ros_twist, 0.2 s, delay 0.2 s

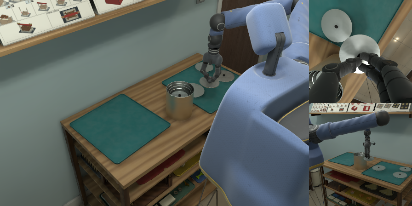R 610 -343 1044, 1 0 -100, -88 -48 -1, 0, tips 0 -8 176, 15 8 179, -15 4 177. Base. Camera -423 816 2081, 63 -46 -63, -59 -81 -1

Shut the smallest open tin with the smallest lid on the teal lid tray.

twist: {linear: {x: 0.003, y: 0.214, z: 0.085}, angular: {x: -0.01, y: 0.02, z: -0.01}}
gripper: {position: 0.000}
thumb: {thumb_x: 0.000, thumb_y: 0.000, thumb_z: 0.000}
index: {index_x: 0.000, index_y: 0.000, index_z: 0.000}
middle: {middle_x: 0.000, middle_y: 0.000, middle_z: 0.000}
cmd_vel: {linear: {x: 0.000, y: 0.000}, angular: {z: 0.00}}
